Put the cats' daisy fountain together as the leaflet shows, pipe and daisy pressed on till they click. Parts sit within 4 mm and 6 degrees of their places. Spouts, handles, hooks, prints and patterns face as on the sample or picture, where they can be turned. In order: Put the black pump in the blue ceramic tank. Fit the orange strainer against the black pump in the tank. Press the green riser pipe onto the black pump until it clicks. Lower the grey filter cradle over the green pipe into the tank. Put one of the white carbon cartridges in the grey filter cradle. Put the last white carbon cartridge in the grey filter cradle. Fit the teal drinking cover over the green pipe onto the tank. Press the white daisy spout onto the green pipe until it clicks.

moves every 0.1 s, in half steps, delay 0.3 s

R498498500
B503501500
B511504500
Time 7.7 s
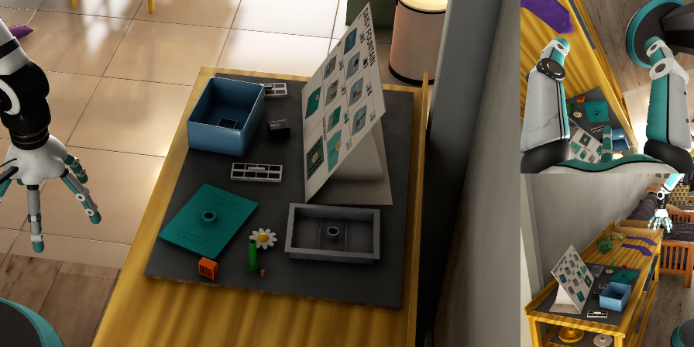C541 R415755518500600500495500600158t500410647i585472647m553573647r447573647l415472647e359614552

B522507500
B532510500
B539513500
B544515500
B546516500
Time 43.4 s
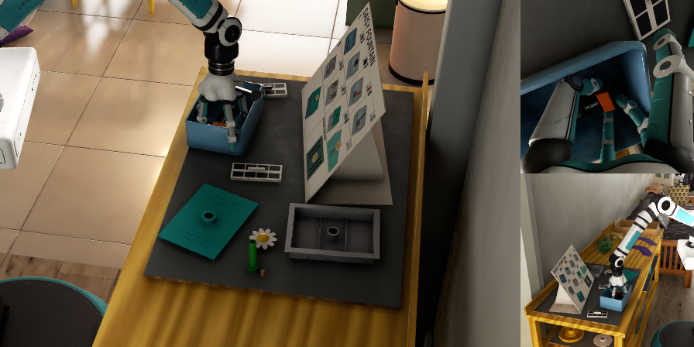C541 R480822654496598481400495498030t500476647i595469642m513515645r487522647l405469642e423685630

R498500494496500502500l498499499
Ri502499499m502501501
Rt500504498l499500499
hold
hold
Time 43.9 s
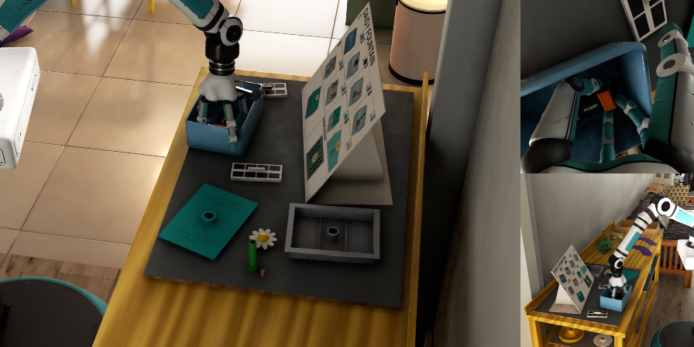C541 R480822653495597477400494497030t500475647i600468639m511516645r487521647l400467639e424686631

Rt500502499m501500500r501497499
R496500498498500500500t500500501m500500499r501500500l501500501
Rt500499500m500501500r500501500
Rm501501500r499501500
R498500496t500499500m501502501l500500501
R498500496498502500500t500499500r499501500
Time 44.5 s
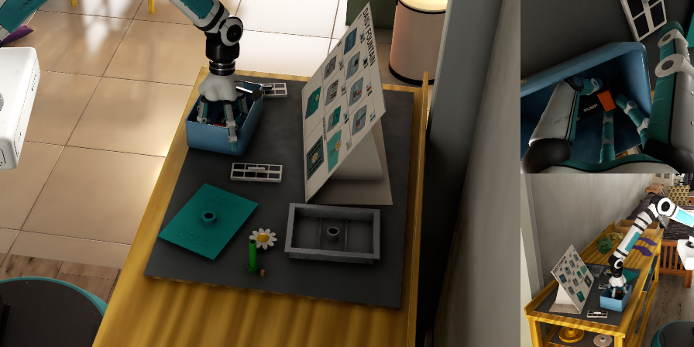C541 R480822653495597477400494498031t500474648i601467639m512516646r487522647l399467639e424686631

Rt500497500m504504501r497503500
R498500498t500496499m504505500l499499499
Rm505505500r499501500
Rt500496500
R500500498498500502500t500495501l499500499
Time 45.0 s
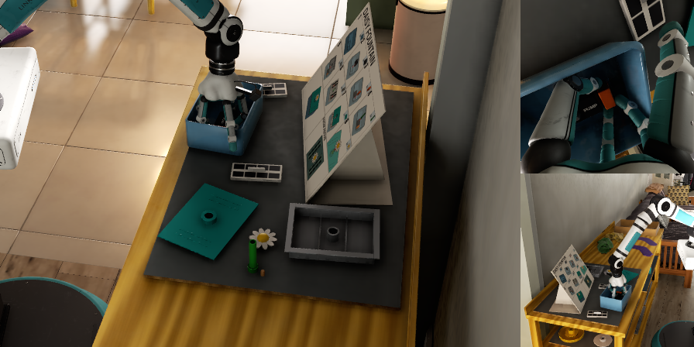C541 R480822653495597477400494499035t500473647i601467639m512518646r485524647l399468639e424686631

Rt500495501m504503501l500500499
R498498498498500500500t500495501m504503501r499502500
hold
hold
R500498498498500500500r498503500l499500500
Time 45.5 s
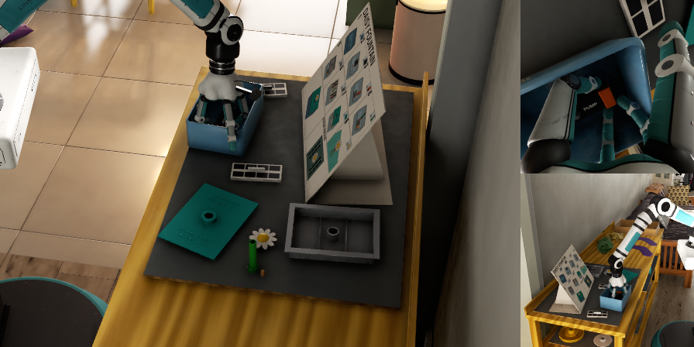C541 R480822653494597476400494499038t500472647i601467639m514521645r485524647l400467639e424687632

Rt500496501m503501501r497504501
R498498498498500500500
Rt500496501r496505501l501501501
Rt500496501m503500501r497506501
Rr497506501
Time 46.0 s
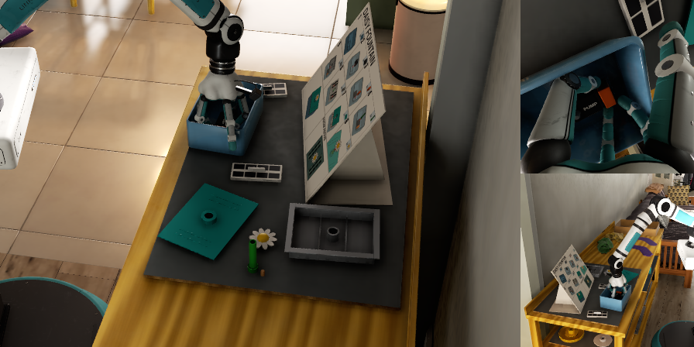C541 R480822653494597476400494499039t500470647i601467639m515522646r486523647l399467639e424687632

R498498498496500502500
Rm502499500r496507501l502501501
Rt500497500r496508501
R498498498496502500500m501499500l502502502
Rt500497500m501498500r496509502l503502502
Rr495509502l503502503
R498498500t500497501m500499500r495510502
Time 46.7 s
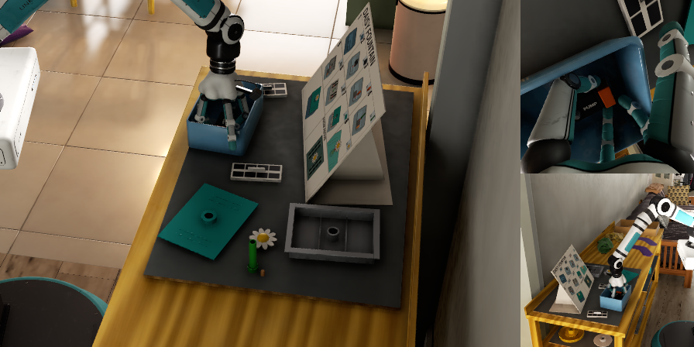C541 R480822653493597475400493500040t500470647i601467639m516522646r485523646l399467638e424687632

R498490500498502500500m499499500
R498480502498504500500m499500500l502501502
R498470502498504500500r496509501l501500501
R500460504500504500500m499501499r497509501l500499499
R500448504502502500500m499500500l497498498
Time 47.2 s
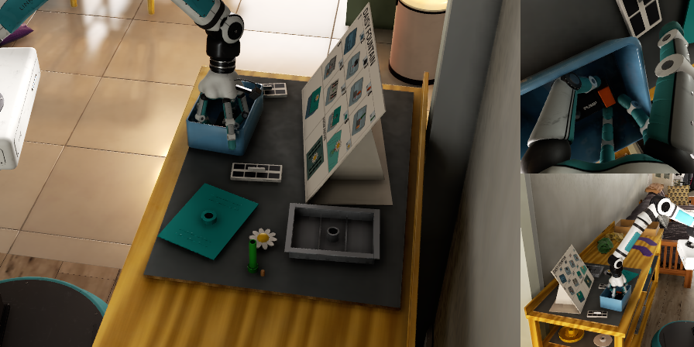C541 R480821653493597475400493501040t500471647i601467639m516520646r483524647l400468640e424687632

R500438504504500500500t500502499i505498496m500502500r502496499l496498496
R500430504t500504499i508497494m501502501r503492499l491497493
R500430504504500500500i509497493r503491499l491497493
R500446504i507498494l492497493
R498464502m501501500r501497499l495498495
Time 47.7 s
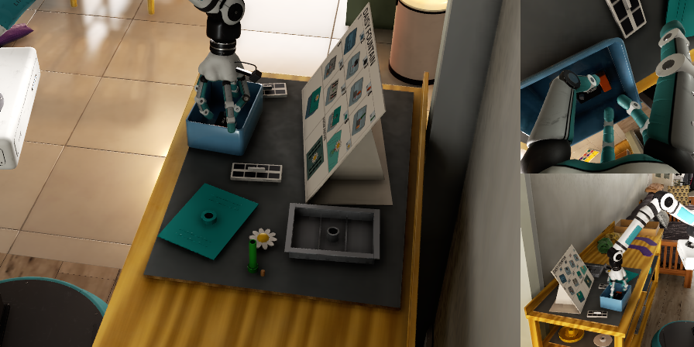C541 R480808655493597476400494503045t500469648i603466637m515521646r481530648l398467638e420680630

R498482500
Ri502500498l498499498
Rl498500498
hold
R498498498500500498500l496499497
